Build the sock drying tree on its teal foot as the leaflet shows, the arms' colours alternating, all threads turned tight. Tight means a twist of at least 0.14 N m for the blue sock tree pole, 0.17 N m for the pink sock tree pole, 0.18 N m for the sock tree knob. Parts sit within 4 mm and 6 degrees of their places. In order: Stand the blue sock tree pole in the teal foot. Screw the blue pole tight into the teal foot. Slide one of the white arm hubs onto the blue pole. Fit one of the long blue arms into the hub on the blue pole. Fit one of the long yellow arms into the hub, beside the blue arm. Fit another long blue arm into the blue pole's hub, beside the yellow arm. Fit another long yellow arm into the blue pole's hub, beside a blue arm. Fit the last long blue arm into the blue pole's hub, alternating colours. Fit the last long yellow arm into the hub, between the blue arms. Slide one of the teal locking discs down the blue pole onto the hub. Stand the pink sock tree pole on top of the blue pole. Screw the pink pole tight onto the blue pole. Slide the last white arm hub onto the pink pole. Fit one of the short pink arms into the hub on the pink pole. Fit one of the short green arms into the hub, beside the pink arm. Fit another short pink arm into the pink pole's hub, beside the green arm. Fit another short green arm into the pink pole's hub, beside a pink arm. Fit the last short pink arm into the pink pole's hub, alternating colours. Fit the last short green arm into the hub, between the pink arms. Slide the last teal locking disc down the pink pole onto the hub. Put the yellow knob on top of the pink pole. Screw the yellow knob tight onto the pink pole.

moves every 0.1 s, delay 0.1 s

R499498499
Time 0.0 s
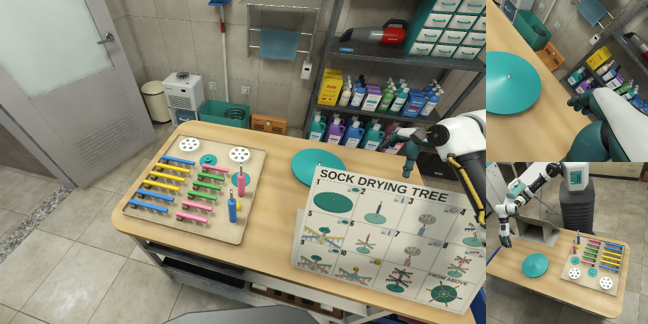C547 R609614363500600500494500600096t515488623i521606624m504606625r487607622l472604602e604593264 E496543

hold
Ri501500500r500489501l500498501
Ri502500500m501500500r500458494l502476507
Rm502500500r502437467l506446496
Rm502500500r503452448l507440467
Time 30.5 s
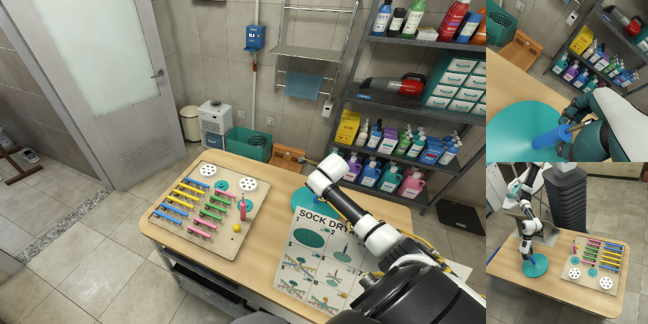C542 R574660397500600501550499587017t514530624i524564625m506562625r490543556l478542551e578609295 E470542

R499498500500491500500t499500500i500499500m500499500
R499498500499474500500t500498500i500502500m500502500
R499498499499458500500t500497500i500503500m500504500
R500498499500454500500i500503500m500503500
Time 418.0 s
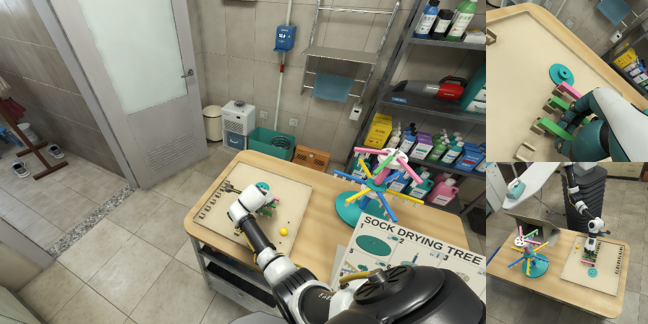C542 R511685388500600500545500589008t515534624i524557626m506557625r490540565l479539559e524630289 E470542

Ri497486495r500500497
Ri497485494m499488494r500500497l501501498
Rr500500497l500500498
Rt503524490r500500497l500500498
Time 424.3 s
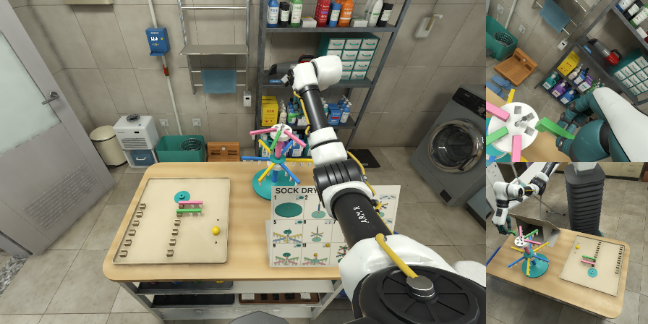C542 R547600429505600505493495600006t515535624i524556625m506557625r489543556l478542551e547588331 E470542

R501510499
hold
hold
hold
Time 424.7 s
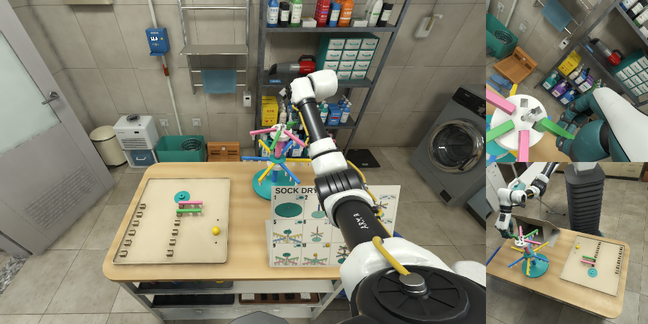C542 R548607430505600506492495600006t515535624i524556625m506557625r489543556l478542551e548591329 E470542

hold
hold
R500497498
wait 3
R500500499500501500500
R499502499
R499503499
R499503498
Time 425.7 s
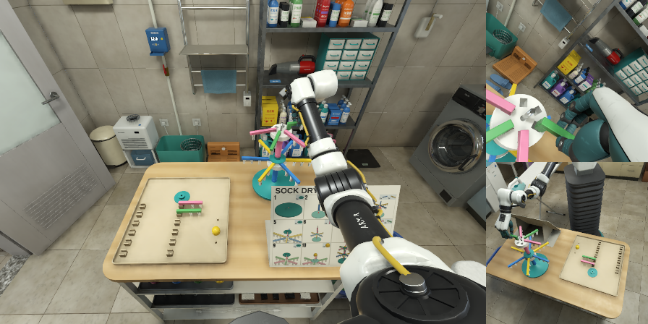C542 R548607430505600506493495600006t515535624i524556625m506557625r489543556l478542551e548591329 E470542

R499503498
R498503498t505525490
hold
hold
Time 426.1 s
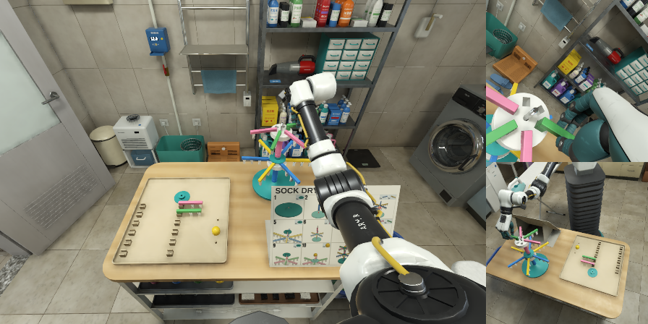C542 R547609430505600506493495600006t515535624i524556625m506557625r489543556l478542551e548592328 E470542

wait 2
R500498498
R500501498
R500504499
R500505499
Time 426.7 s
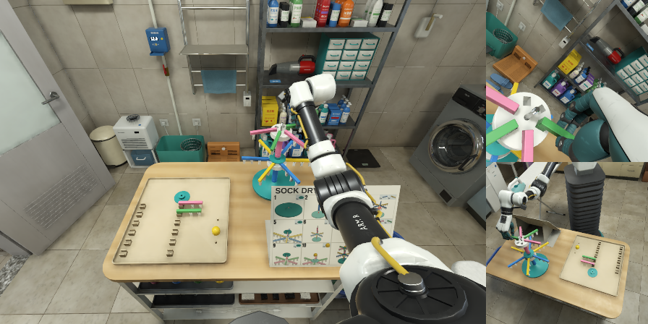C542 R547610430505600506493495600006t515535624i524556625m506557625r489543556l478542551e548592328 E470542

R500504498500502499500
R500502495500508499500
R500499491500515500500
R499498489501519500500
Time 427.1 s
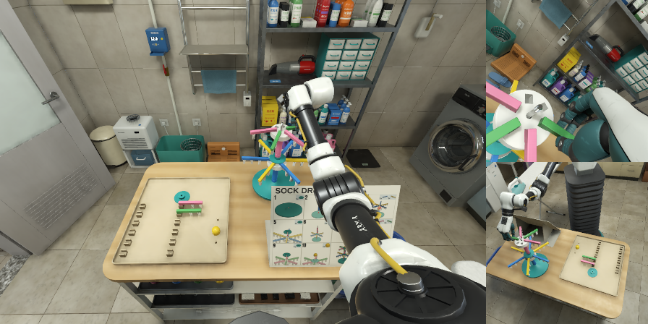C542 R548612429506600505500495600006t515535624i524556625m506557625r489543556l478542551e547594327 E470542

R499498488501521500500
R498498488500521500500
R497498489499521500500
R496498489500520499500
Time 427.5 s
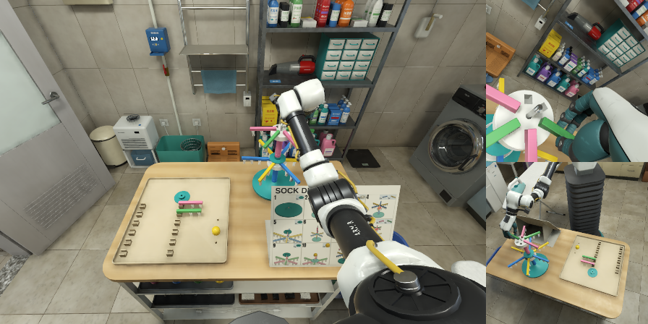C542 R547612426507600504523494597006t515535624i524556625m506557625r489543556l478542551e544597326 E470542

R496498489500520499500
R495498489500521500500
R495498490500521500500
R494498490500521500500
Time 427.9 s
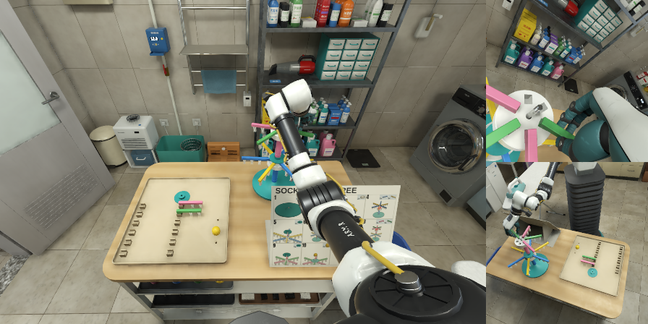C542 R546612422508600502549494587006t515535624i524556625m506557625r489543556l478542551e538599326 E470542

R494498490500520499500
R493498491499521499500
R493498492499521500500
R492498492500521500500
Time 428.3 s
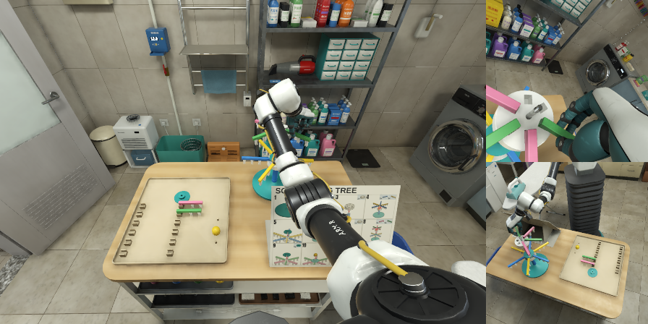C542 R544612419508600499573494568006t515535624i524556625m506557625r489543556l478542551e529596328 E470542

R493498492500519500500
R494498495500512499500
hold
R499498498500501500500
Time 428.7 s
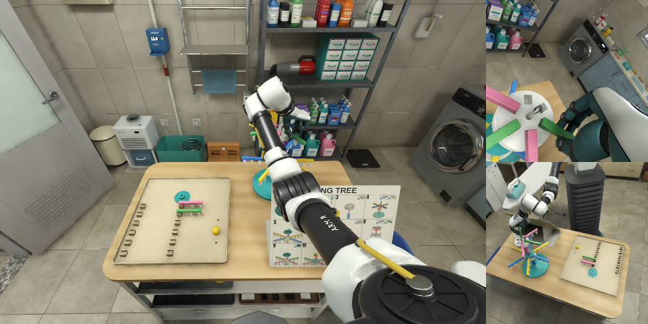C542 R542612417508600498586495551006t515535624i524556625m506557625r489543556l478542551e524594330 E470542

hold
hold
hold
Rt504520492i497488496m500490495
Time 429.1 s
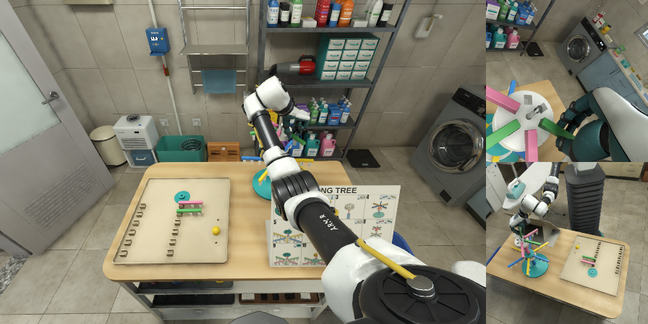C542 R541612417508600498586495551006t515535624i524556625m506557625r489543556l478542551e524594330 E470542

Rt501508498i499496499m500496498
Rt500499500i500501500m500501500
Rt500497500i500503500m499503500
Rt500496500i500505500m499505500
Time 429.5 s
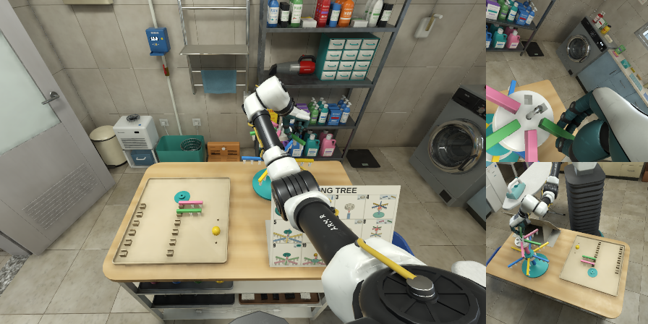C542 R541612417508600498586495551009t514534624i524557626m506558626r489543556l478542551e524594330 E470542

Rt501495500i500507500m500506500r500500503l500499501
Rt501497500i500505500m501504500r500500504l501498505
Rr501496505l501499504
R500497498r500498505l501499506
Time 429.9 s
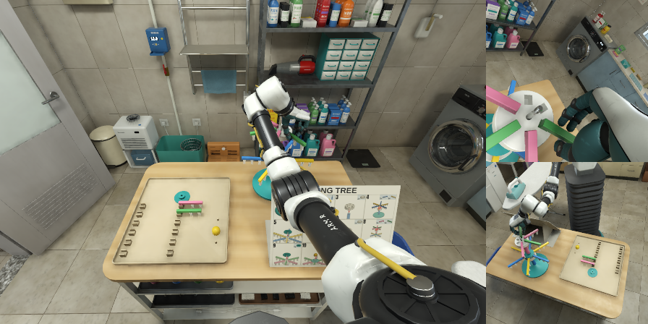C542 R541612417508600497586495551020t515529624i524564626m506564626r490543559l478540552e524594330 E470542

R500492498r500500503
R500484498r500501503l500499504
R496468497500499500500r500500502l500500502
R491457495500496500500
